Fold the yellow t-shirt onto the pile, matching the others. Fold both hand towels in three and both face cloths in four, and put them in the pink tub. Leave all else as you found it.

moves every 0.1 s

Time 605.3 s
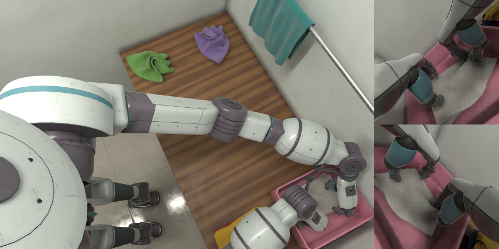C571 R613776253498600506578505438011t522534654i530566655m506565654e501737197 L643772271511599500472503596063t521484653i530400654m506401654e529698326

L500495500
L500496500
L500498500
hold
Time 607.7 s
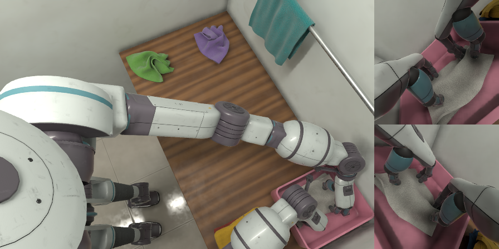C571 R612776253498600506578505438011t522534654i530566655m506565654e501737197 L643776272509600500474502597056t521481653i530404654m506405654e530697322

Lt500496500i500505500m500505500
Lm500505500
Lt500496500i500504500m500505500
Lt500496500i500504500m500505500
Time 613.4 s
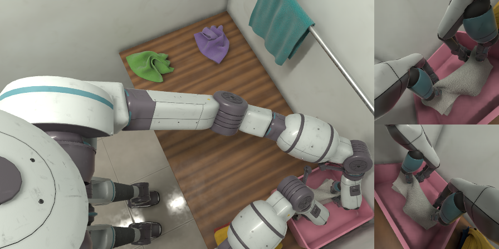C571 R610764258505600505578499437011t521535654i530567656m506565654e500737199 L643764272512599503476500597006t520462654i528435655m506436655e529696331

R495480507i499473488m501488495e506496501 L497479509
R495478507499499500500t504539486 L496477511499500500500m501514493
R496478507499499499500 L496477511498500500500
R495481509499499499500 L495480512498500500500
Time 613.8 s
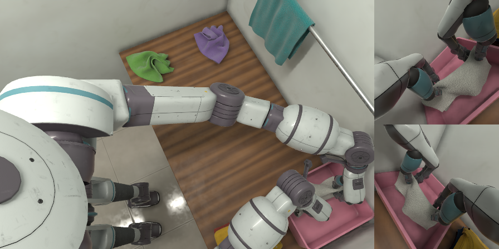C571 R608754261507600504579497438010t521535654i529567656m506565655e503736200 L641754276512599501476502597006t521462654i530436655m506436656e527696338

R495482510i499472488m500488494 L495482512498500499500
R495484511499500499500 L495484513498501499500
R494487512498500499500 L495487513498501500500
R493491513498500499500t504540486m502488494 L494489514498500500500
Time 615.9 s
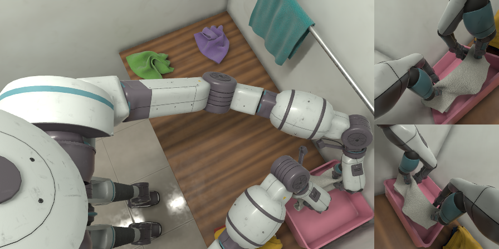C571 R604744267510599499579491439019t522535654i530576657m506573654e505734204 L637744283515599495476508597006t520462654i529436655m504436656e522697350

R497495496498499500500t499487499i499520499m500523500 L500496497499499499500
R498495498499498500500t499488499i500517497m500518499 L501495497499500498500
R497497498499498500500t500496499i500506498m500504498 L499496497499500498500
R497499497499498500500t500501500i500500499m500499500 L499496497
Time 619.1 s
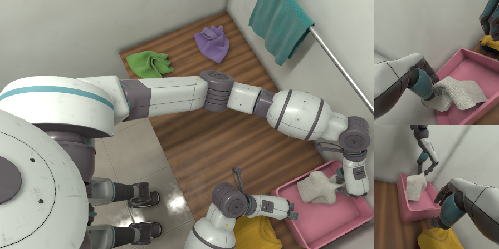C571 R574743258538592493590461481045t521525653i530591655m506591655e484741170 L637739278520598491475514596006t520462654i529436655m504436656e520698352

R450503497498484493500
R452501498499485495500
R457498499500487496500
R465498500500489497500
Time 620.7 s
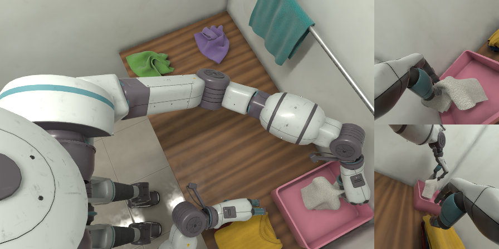C571 R550743259547588503588453505045t521525653i530591655m506591655e467738149 L635733272532594495470515594006t519462654i529436655m504436656e518701354

L491492486502496493500
L489491486501496492500
L487493487502496493500
L486493488504496494500
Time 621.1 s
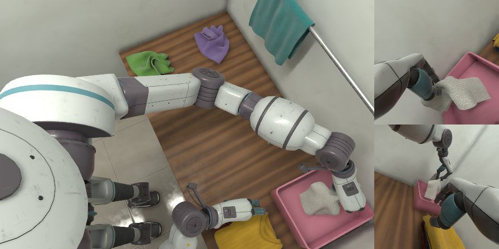C571 R550743259547588503588453505045t521525653i530591655m506591655e467738149 L631730268541591499467516593006t519462654i529436655m504436656e514704357

L485493488505496494500
L482493487505496495500
L481495487505497495500
L482495487505497495500
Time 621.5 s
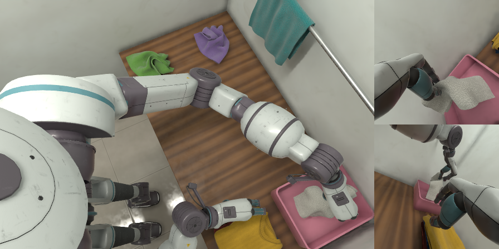C571 R550743259547588503588453505045t521525653i530591655m506591655e467738149 L624726264548587508463512592006t519462654i529436655m504436656e511707358

L482496488504496496500
L482497489504497497500
L489499492503498498500
hold
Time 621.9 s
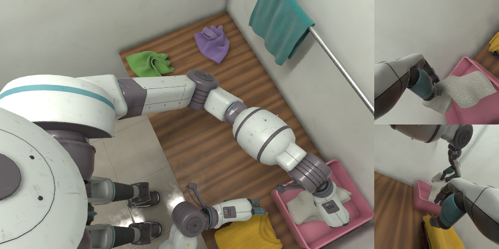C571 R550743259547588503588453505045t521525653i530591655m506591655e467738149 L617725261552584514460510591006t519463654i529436655m504436656e508710358

hold
hold
L500500498
hold
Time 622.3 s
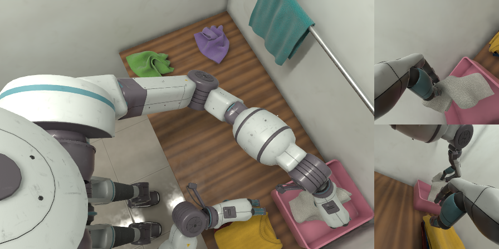C571 R550743259547588503588453505045t521525653i530591655m506591655e467738149 L617725261552584514460509591006t519463654i529436655m504436656e509710358

R501500497e494503502
Re483509508
Re473514515 Le501498502
Re469515518
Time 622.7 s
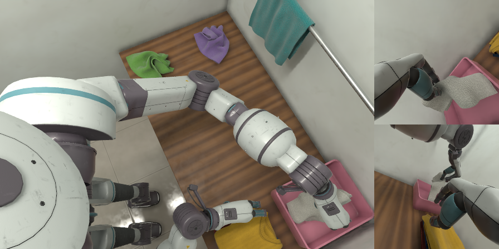C571 R550743258546589503589454505045t521525653i530591655m506591655e461742152 L617725260552584515460509591006t519463654i529436655m504436656e509709358

R500499502e468515520
Re467514522 L500500501
Re467514523
Re473510519
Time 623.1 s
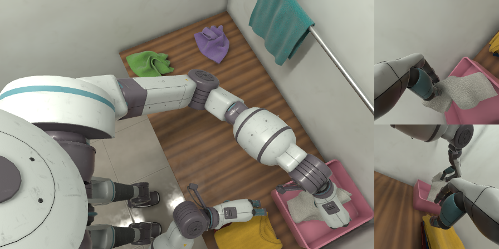C571 R550743258546589503589454505045t521525653i530591655m506591655e447747161 L617725260552584514460509591006t519463654i529436655m504436656e509709358

hold
hold
hold
hold
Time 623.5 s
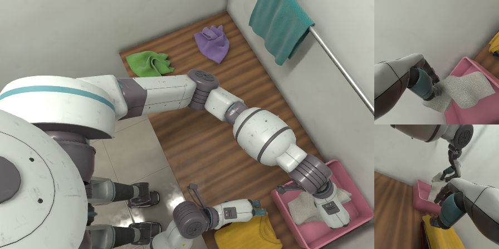C571 R550743258546589503588453505045t521525653i530591655m506591655e444749164 L617725260552584514460509591006t519463654i529437655m504436656e509709358

hold
hold
hold
hold
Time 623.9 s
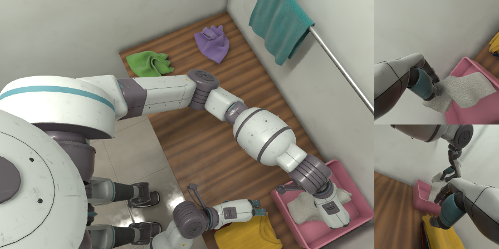C571 R550743258547588503588453505045t521525653i530591655m506591655e444749164 L617725260552584514460509591006t519463654i529437655m504436656e509709358

hold
hold
hold
hold
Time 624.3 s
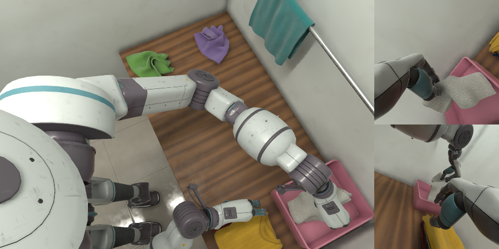C571 R550743258547588503588453505045t521525653i530591655m506591655e444749164 L617725260552584514460509591006t519463654i529437655m504436656e509709358

hold
hold
hold
hold
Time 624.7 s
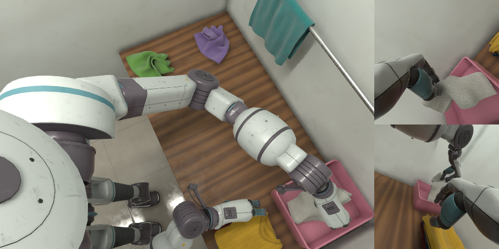C571 R550743258547588503588453505045t521525653i530591655m506591655e444749164 L617725260552584514460509591006t519463654i529437655m504436656e509709358

hold
hold
hold
L502505497501503500500
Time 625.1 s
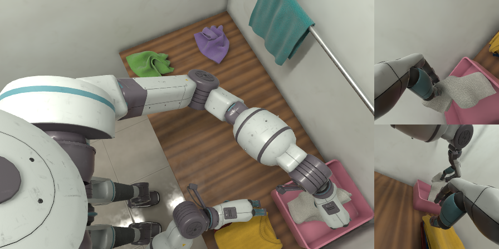C571 R550743258547588503588453505045t521525653i530591655m506591655e444749164 L617725260552584514460509591006t519463654i529437655m504436656e509709358

L503510494501506500500
L504513493501507500500
L504513494501507501500
L503513495501507501500
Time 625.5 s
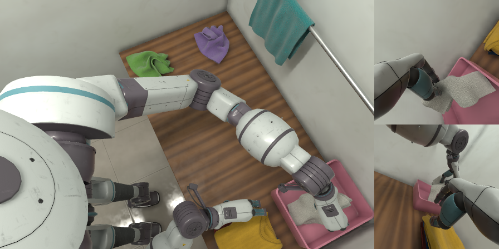C571 R550743258547588503588453505045t521525653i530591655m506591655e444749164 L619730257553584511470507595006t520462654i529436655m504436656e510708357

L503514496501507501500
L504515497501507500500
L506516500501505501500
L510517503500504501500
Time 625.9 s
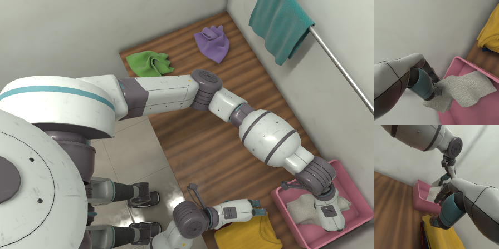C571 R550743258547588503588453505045t521525653i530591655m506591655e444749164 L621737256552585507478505597006t520462654i529436655m504436656e511707357

L515518505500503502500
L517518507500501503500
L517518508500499503500
L517518509500499503500
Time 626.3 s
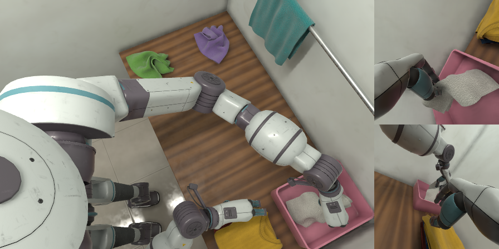C571 R550743258547588503588453505045t521525653i530591655m506591655e444749164 L628745259549587507478505598006t520462654i529436655m504436656e513706354

L517517510500499504500
L517516510500498504500
L516517510500498504500
L515518510499498505500
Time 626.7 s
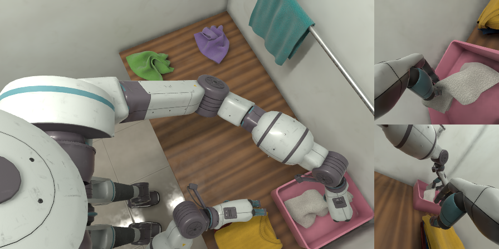C571 R550743258547588503588453505045t521525653i530591655m506591655e444749164 L635752263543590507476504597006t520462654i529436655m504436656e516705350

L513517509499498505500
L512518508499497506500
L511519508498496507500
L510518507498496507500
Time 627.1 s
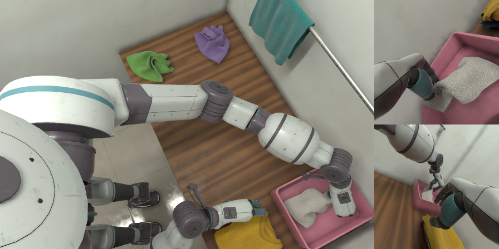C571 R550743258547588503588453505045t521525653i530591655m506591655e444749164 L640761267534594506472504596006t520462654i529436655m504436656e519704344

L509518508498497507500
L508517506498497507500
L507516507498497507500
L505515506498498507500
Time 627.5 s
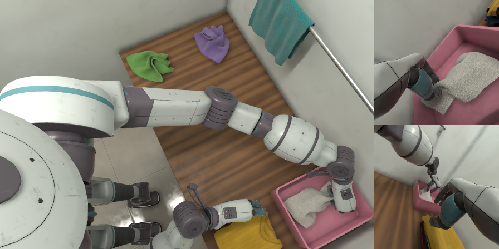C571 R550743258547588503588453505045t521525653i530591655m506591655e444749164 L642768270524597504468504594006t520462654i529436655m504436656e522703338

L505515506498498506500
L504515505498498506500
L504513504498498506500
L503507503499498504500
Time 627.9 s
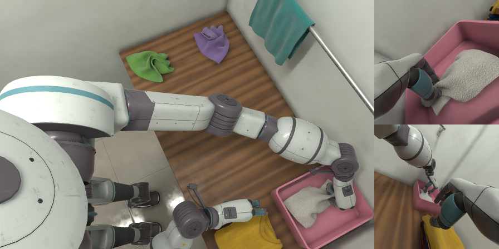C571 R550743258547588503588453505045t521525653i530591655m506591655e444749164 L644773271516599501465504594006t520462654i529436655m504436656e525701331

hold
hold
R500500500
L499500501
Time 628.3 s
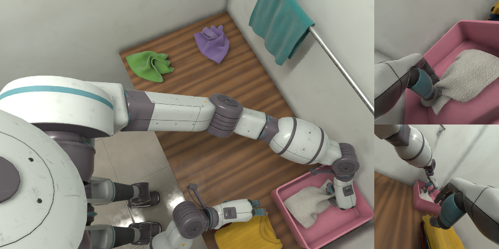C571 R550743258547588503588453505045t521525653i530591655m506591655e444749164 L644773271514599501464504593006t520462654i529436655m504436656e526701331

L498492500501499498500
L496482499501498497500
L495474498500498497500
L494472497500498496500e494499523
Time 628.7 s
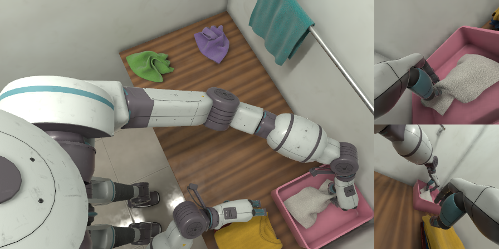C571 R550743258547588503588453505045t521525653i530591655m506591655e444749163 L642765271518598503462505592006t520462654i529436655m504436656e523702337

L493473497500498496500
L492473497500498497500
L492471496500498497500
L491471496500497496500
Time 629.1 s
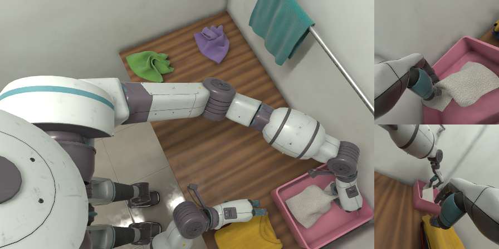C571 R550743258547588503588453505045t521525653i530591655m506591655e444749163 L639753270524597504460506591006t519462654i529436655m504436656e521701346

L489471495500495496500
L487470495500494497500
L486469494501493497500
L485469494501493497500
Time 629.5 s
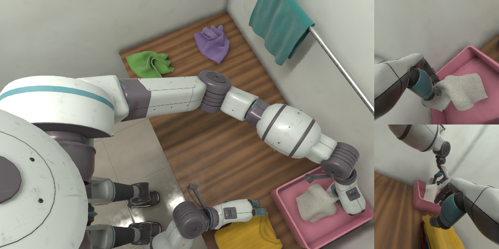C571 R550743258547588503588453505045t521525653i530591655m506591655e444749163 L634740267529596507452508587006t519462654i529436655m504436656e518701352

L483469493501493497500
L482468494501492498500e496497512
L482469494501492498500e497497509
L483471495501492497500e497498507
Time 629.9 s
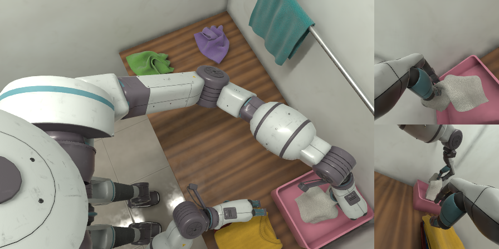C571 R550743258547588503588453505045t521525653i530591655m506591655e444749164 L626727265532594512443509582006t518462654i529436655m504436656e516701357

L484474495500492497500
L485475495500492498500
L486477496500490499500
L487478496499489500500
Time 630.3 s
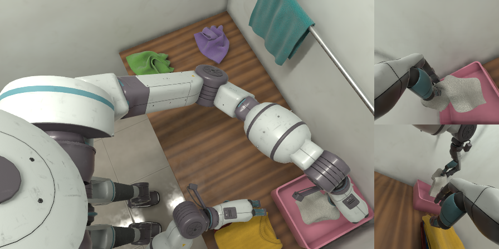C571 R550743258547588503588453505045t521525653i530591655m506591655e444749163 L620717264532593515433511573006t518462654i529437655m504436656e515701358

L488480497499489500500
L490481497499489500500
L490482498499489500500
L490484498499490500500
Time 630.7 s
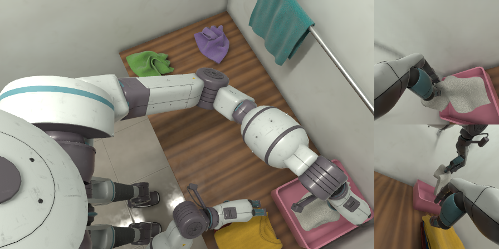C571 R550743258547588503588453505045t521525653i530591655m506591655e444749164 L615709263530594518422513562006t517462654i529437655m504436656e516702355

L490485499499490500500
L491487499499490500500
L495492499
L498497499
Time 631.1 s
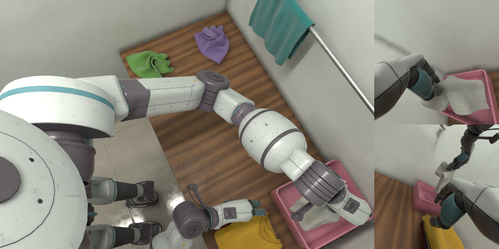C571 R550743258547588503588453505045t521525653i530591655m506591655e444749164 L612705262528594519416514553006t517462654i529437655m504436656e517702353

hold
hold
hold
B497501502
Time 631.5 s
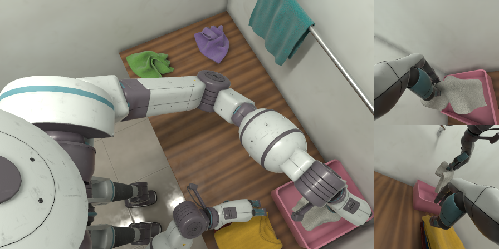C571 R550743258547588503588453505045t521525653i530591655m506591655e444749164 L612705262528594520417514553006t517462654i529437655m504436656e517702353

B489504509
L499499501 B477507518
L496497502499499500500 B465511528
B454514536
